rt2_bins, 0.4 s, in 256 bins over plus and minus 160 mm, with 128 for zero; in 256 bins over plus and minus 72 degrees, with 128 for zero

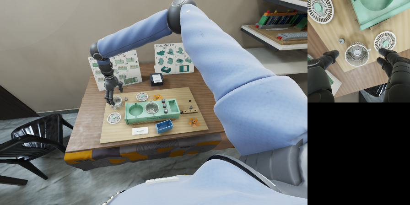R 797 59 934, -1 0 -100, -80 60 0, 113, tips 0 -69 177, 15 67 178, -15 67 178. Base. Head -18 50. Camera 133 -26 1589, 61 -19 -77, -30 -95 0

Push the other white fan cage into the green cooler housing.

0 142 149 118 128 128 128 64 128 128 128 128 128 128 128 128 128 128 128 128 128 128
